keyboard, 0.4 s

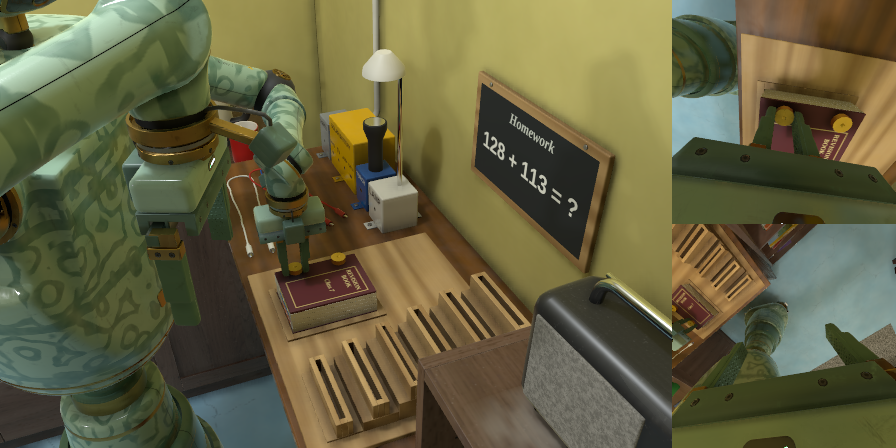R -136 341 440, 0 100 0, -9 0 -100, 110. L -105 662 846, 0 100 0, 97 0 25, 24. Base. Camera 738, -3 56 83, 100 5 0

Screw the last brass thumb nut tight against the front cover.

L> e6 x5
